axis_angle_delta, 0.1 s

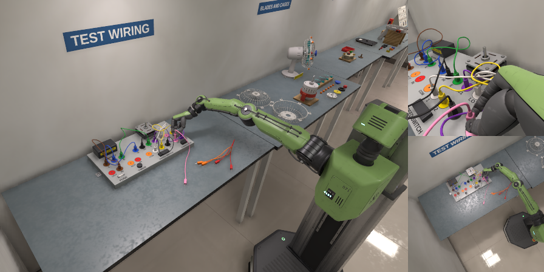R 339 -774 69, 50 41 -76, 61 -79 -3, 0, tips 16 35 124, 16 55 126, 6 45 63, -10 43 56. Base. Camera 955 219 957, -50 -62 -61, -81 58 9

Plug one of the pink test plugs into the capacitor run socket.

position: 0.0 -0.1 -0.5; rotation: -0.08 0.00 -1.00 0.5; gripper: 0.0; thumb: 0.2 2.6 -1.1; index: 0.5 -2.7 -1.4; middle: 0.0 0.0 0.0; ring: 0.0 0.0 0.0
base: 0.0 0.0 0.0
